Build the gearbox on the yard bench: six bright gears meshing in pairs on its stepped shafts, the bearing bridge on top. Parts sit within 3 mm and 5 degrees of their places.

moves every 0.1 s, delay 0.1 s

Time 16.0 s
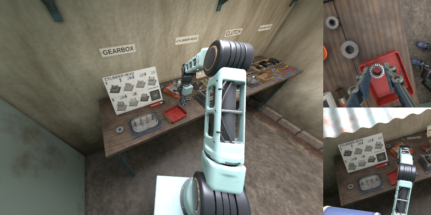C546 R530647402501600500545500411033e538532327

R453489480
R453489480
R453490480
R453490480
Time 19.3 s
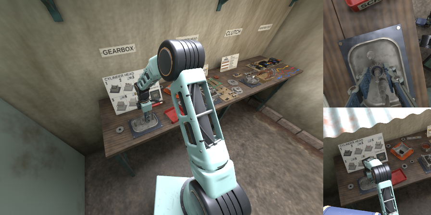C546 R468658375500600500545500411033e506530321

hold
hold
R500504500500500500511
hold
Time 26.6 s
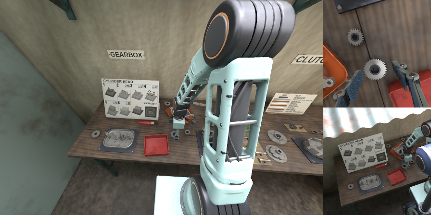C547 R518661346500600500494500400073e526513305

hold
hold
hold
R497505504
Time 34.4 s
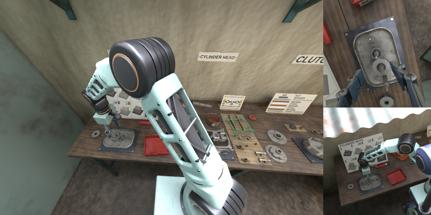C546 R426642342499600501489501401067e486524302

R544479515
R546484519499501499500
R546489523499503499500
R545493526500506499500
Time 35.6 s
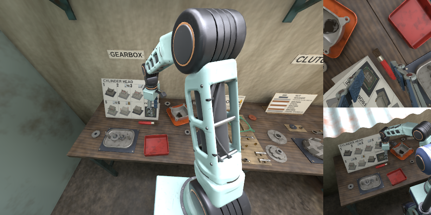C547 R483633375500600500460500408067e513515306

R540508535500510499500
R537512537501510499500
R533514538501511500500
R528519539500511500500
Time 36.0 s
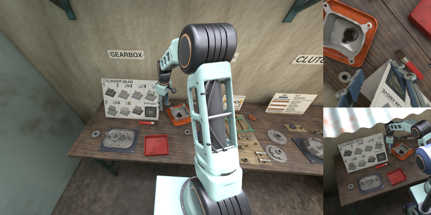C546 R499637391500600500446500416067e517521315

R522524541500510500500
R514529541501509499500
R508531541501508499500
R503532539501505500500
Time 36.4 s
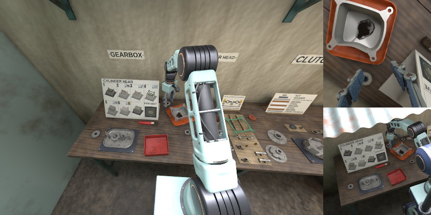C547 R508648408500600499435499424067e518535330

R502531537501503500500
R501525528
R500517518
R500507509
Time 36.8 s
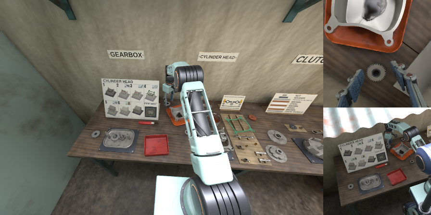C547 R509660422500600498431499427067e518554341

R500502503
hold
R499500500501500500500
R499500500
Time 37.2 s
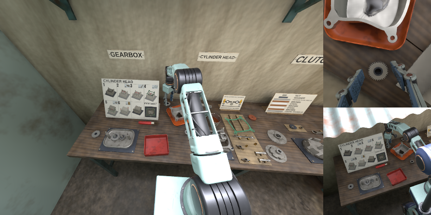C546 R509661423500600499431500427067e518558343

hold
R499500501
R496505504
R494511506
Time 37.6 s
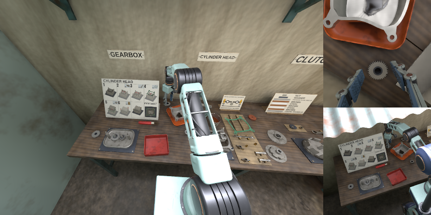C546 R508661424500600500431500427067e518557343

R495514504
R499513501
R500507500
hold
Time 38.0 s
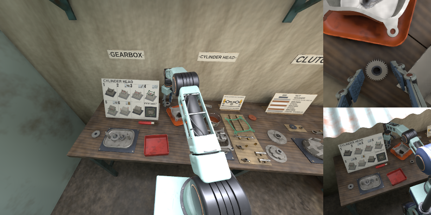C546 R507666425500600500431500427067e517562344

hold
R500500500501500500460
R500500500500500500460
R500500500500500500460
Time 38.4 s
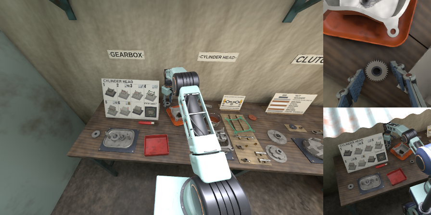C547 R507666425500600500431500427061e517562344

R500501500500500500460
R500500500500500500490
R500500500500500500490
R500500500500500500490
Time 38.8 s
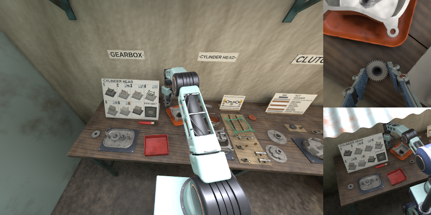C546 R506666425500600500431500427048e517562344

hold
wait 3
R500491500
R501480500
R506468495
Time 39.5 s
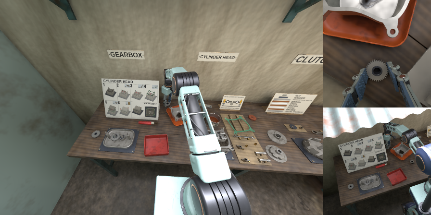C547 R507665425500600500431500427048e517561344

R511463489500499500500
R511461483500498500500
R507462477499497500500
R497464469499495500500
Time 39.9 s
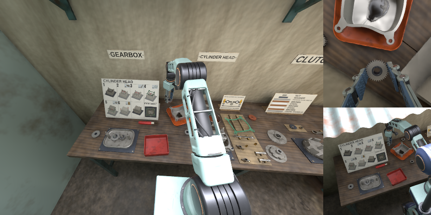C547 R510650421500600501432501426048e519548339

R489466463499494500500
R482469459499492500500
R478472459499491500500
R474475459499491500500
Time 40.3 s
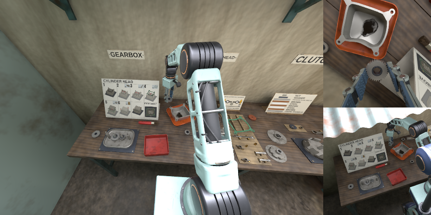C546 R507636406500600501439500420048e520530326

R472477458499491500500
R469482460499491499500
R466485461499490500500
R461490462499490500500
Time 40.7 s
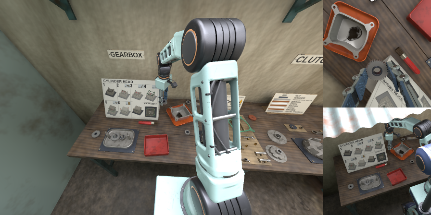C546 R495626388500600501451501413048e517518311

R460494464499491500500
R458499467499491500500
R457504470499491500500
R455507471500491500500
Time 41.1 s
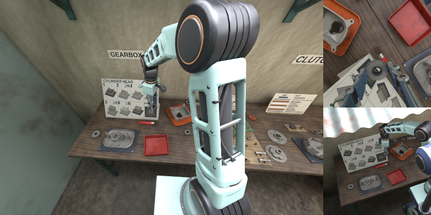C546 R478623372500600500464500407048e514513302

R454510474500491501500
R453512475499491501500e479505499
R454513477499491500500
R453514477500491500500
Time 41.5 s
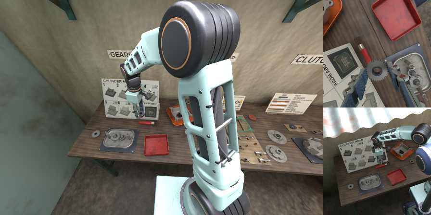C547 R459628360500600500477500403048e506514301

R453514477501491501500
R454514476500492501500
R454513476500494501500
R456513478500496501500
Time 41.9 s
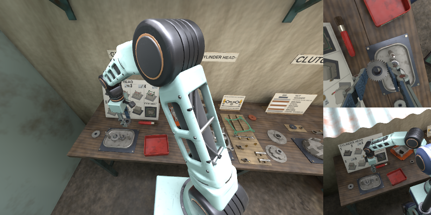C546 R436635349500600500491500400048e493520302

R459512479500497501500
R468509484
R478506489
R490503495
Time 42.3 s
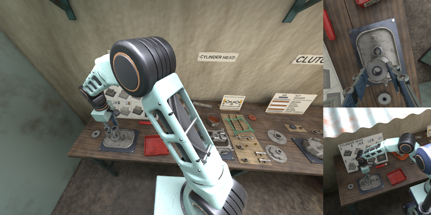C547 R422639341500600500494500400048e486524302

R497501498
hold
hold
R500504500
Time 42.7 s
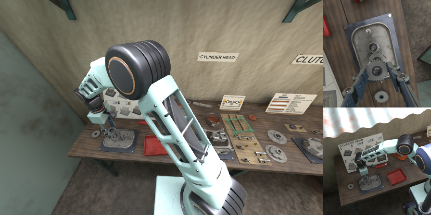C547 R419640340500600500494500400048e484525301

R500510499
R500513499
R500514500
R501517500
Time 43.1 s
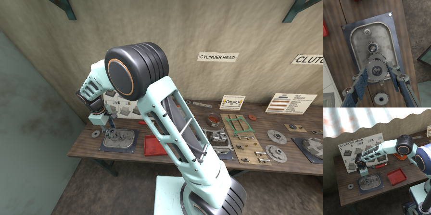C547 R419644340500600500494500400048e483526302

R500519500
R500518500
R500515500
R500511500
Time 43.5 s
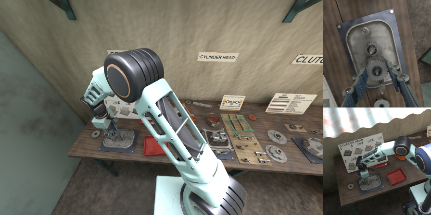C547 R419651340500600500494500400048e481530304

R500509500
R500506501
hold
hold
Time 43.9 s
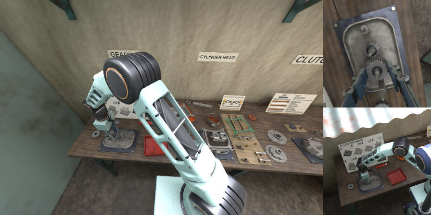C546 R418655340500600500494500400048e479532305

R501502500500500500511
hold
hold
hold
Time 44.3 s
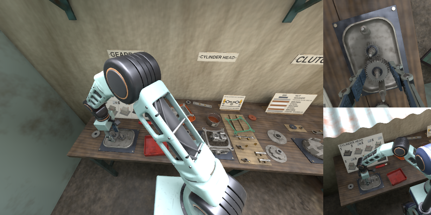C546 R419656340500600500494500400059e480532306

hold
hold
R500489500
R500478500
R503467501
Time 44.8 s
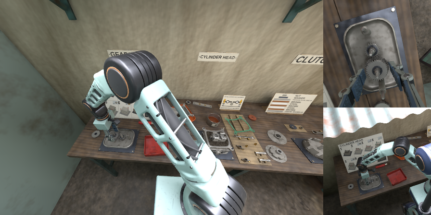C547 R419653340500600500494500400059e480531305

R508463503
R517469507
R528480512500501500500
R539491517500503500500
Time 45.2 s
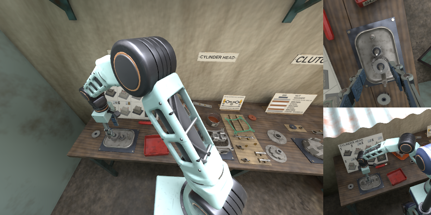C546 R424639342499600500494500400059e487524302

R546499519500504500500
R549502521500505500500
R550502522500506501500
R549502521500507501500
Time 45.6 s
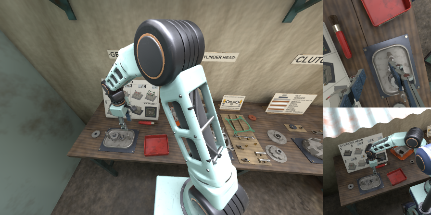C547 R444638351498600501487500401059e498518302

R549503521500508501500
R548503522500508501500
R549502524500508501500
R547502524500508501500
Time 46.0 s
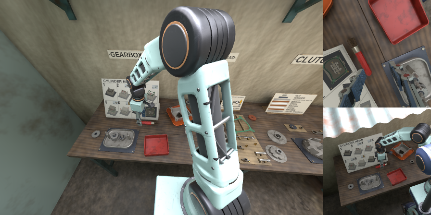C547 R465639360496600501476500403059e508515303

R546503525501508501500
R545503527501508501500
R546502529501508501500
R545502530501508501500e513505511
